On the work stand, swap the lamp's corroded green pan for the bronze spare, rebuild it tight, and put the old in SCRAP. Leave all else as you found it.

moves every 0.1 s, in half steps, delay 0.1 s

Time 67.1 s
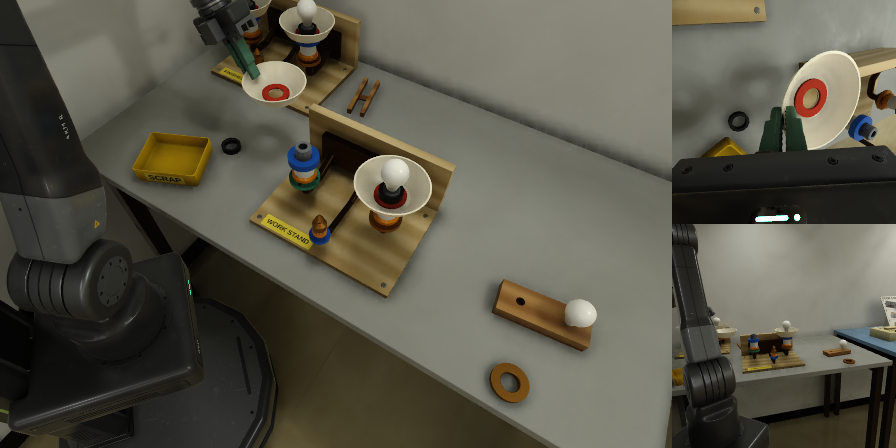C556 R462628423541588475575452454004e413536358

R495552515
R496558507
R497562503
R498564500
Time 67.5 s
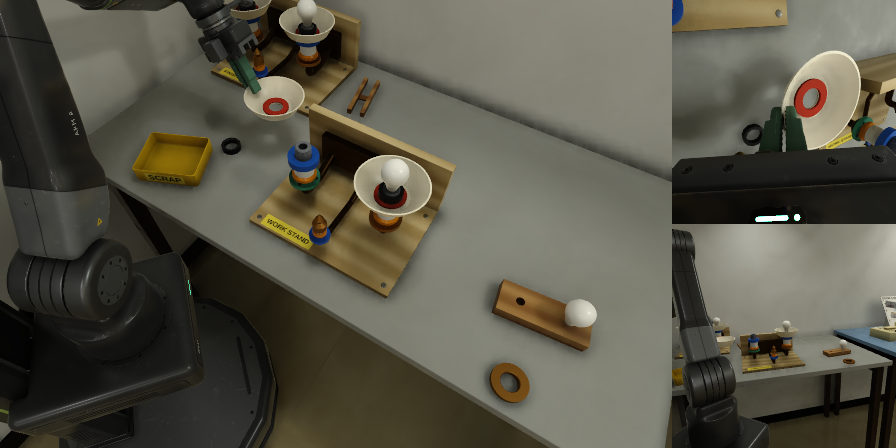C556 R461640427541588475575452454004e414540366

R500564498
R500560498
R500554498
R498542498
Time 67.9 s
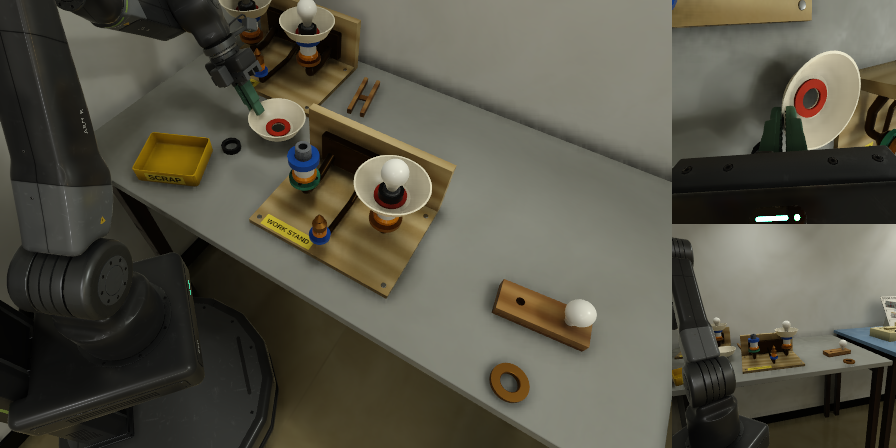C556 R461656427541588475575452454004e415545375

R498528498500500500522
R500512498
hold
hold
